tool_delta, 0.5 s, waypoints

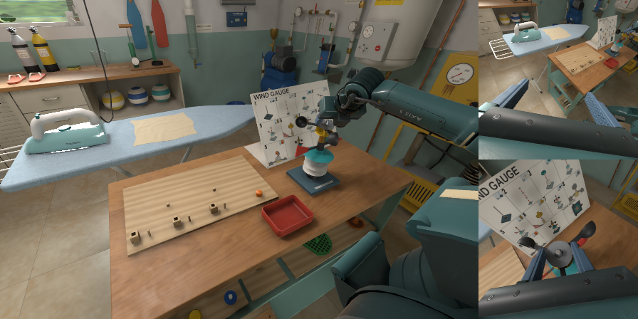R 279 290 612, 2 73 69, 100 0 -4, 49. L -514 142 -31, 18 53 83, 96 9 -27, 110. Base. Head -35 36. Camera 533, 0 58 81, 100 0 0

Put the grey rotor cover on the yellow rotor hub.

R498500502500499500519 L500500500 B500500500
